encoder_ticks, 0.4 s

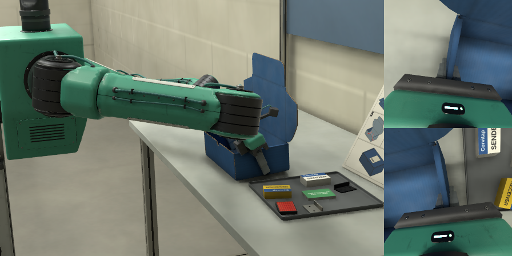R joints 82 32 -98 103 56 -73 78, 640 -110 28, 41 1 -91, 0 -100 -1, 9. L joints 59 34 -68 105 43 -88 63, 639 135 30, 42 2 -91, 1 -100 -1, 9. Torso joints 633. Base. Camera -31 -1611 602, 28 92 -27, 95 -30 -3
2986,2415,928,3221,2684,1220,2937,9,2714,2433,1276,3242,2537,1041,2762,9,633,0,0,2048

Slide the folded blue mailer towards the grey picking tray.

2985,2413,928,3221,2680,1221,2944,0,2715,2430,1276,3239,2539,1040,2761,0,633,3,-2,2049
